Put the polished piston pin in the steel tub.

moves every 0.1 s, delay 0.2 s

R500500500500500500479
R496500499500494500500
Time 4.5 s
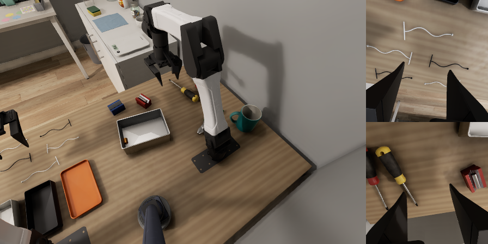C556 R485632390500600498416499446075 L361633311501600500416501446075

R490501498500485500500
R481503496500471500500
R471504495500457500500
R464506493500447500500
R461507493500443499500
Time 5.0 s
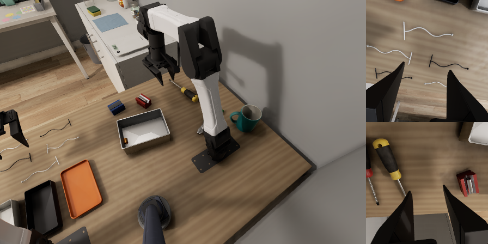C556 R480633389500600498434499425054 L361633311501600500416501446075

R462508492500442499500
R462508493500442499500
R463510493501441499500
R463513493501441499500
R467519494501442500500
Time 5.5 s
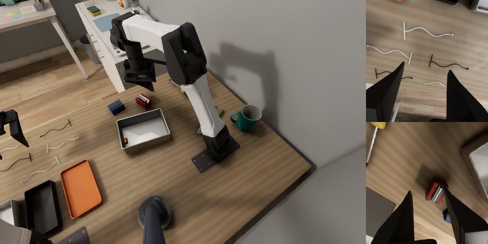C556 R464636386501600499512499401054 L361633311501600500416501446075

R474527494500443499500
R485530495500455498500
R492523497501471499500
R496512499501486500500
hold
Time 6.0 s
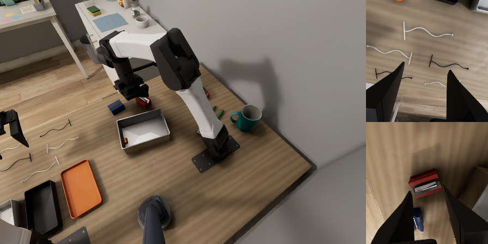C556 R454646384502600499575498433054 L361633311501600500416501446075

hold
R499499500502498501500
R498504498502497501500
R496509497501496501500
R496511498
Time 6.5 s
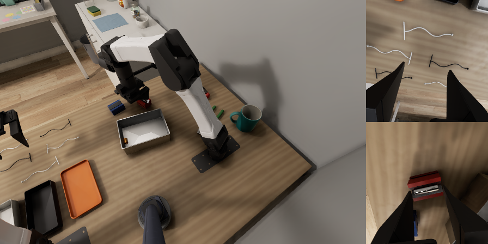C556 R454648384502600500578498437054 L361633311501600500416501446075

R497511499
R498509499
hold
hold
R501504499500499499483
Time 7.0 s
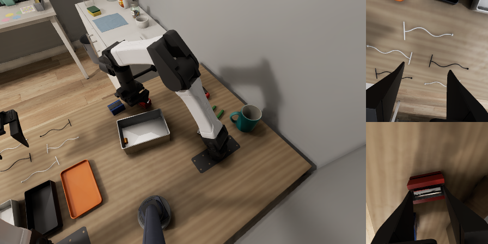C556 R453651383501600501579500439054 L361633311501600500416501446075

hold
hold
hold
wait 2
R501496498500499499490
R501486498
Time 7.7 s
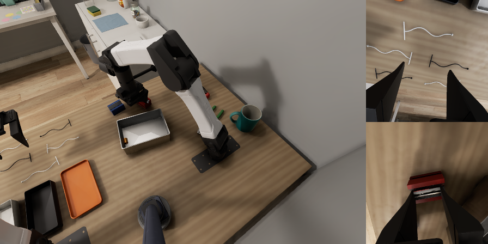C556 R453651383501600501579500439044 L361633311501600500416501446075

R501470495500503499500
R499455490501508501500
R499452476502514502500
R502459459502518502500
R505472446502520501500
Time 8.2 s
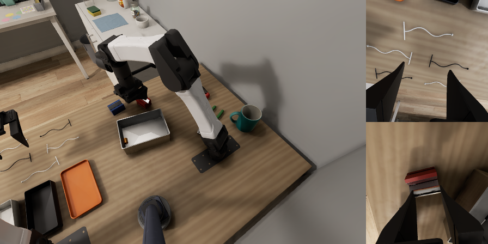C556 R454641379503600499574497433044 L361633311501600500416501446075

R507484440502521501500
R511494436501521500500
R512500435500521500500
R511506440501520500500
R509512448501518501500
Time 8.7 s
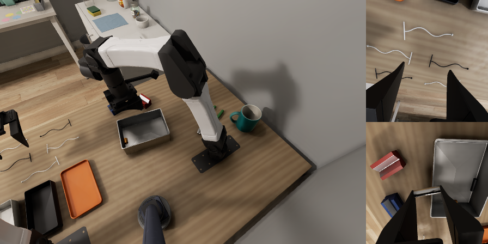C556 R456635355502600499551498414044 L361633311501600500416501446075

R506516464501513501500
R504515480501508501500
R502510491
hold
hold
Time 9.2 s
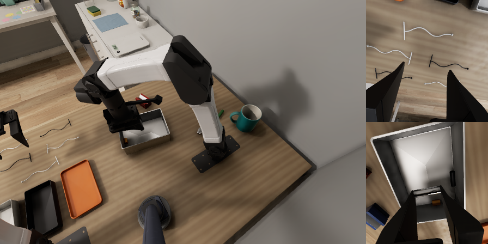C556 R458642340503600500534499406044 L361633311501600500416501446075

hold
R500508500
R500519500
R500528499
R500532499
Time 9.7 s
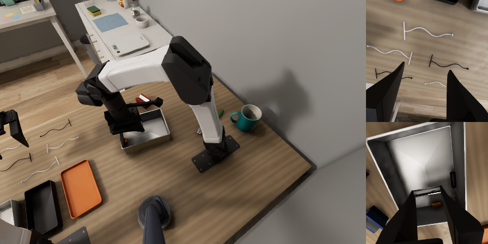C556 R458645340502600500534499406044 L361633311501600500416501446075

R501530500
R502526500
R503519499
R502514499
hold
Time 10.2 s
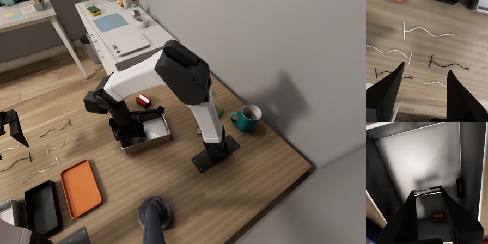C556 R458655340500600500534500406044 L361633311501600500416501446075

R502506500
hold
hold
R502504500500500499510
hold
hold
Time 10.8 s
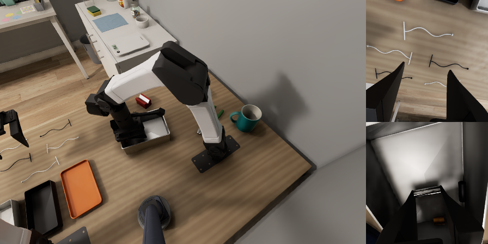C556 R458656340500600500534500406044 L361633311501600500416501446075

hold
R502501499
R502492499
R502479500
R500460500
R496444500
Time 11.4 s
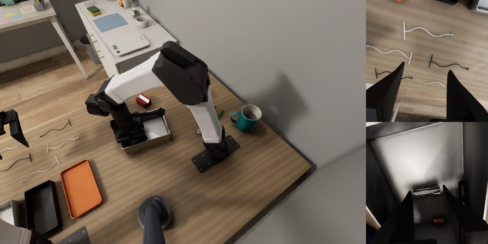C556 R459656340502600500534499406054 L361633311501600500416501446075

R496440501
R497446500
R500464499
R500479499
hold
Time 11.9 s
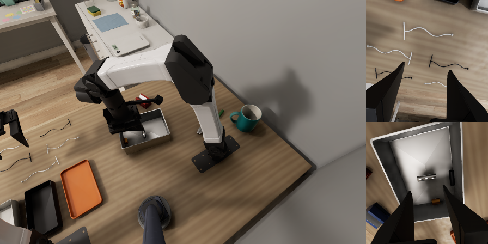C556 R458636340502600499534499406054 L361633311501600500416501446075

R499493499
hold
hold
hold
hold
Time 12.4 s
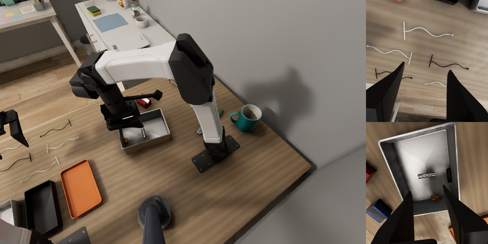C556 R459634340503600499534498406054 L361633311501600500416501446075

hold
hold
hold
hold
hold
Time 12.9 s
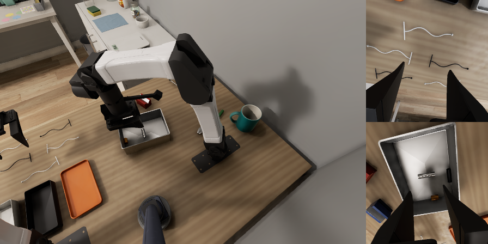C556 R459634340503600499534498406054 L361633311501600500416501446075

done
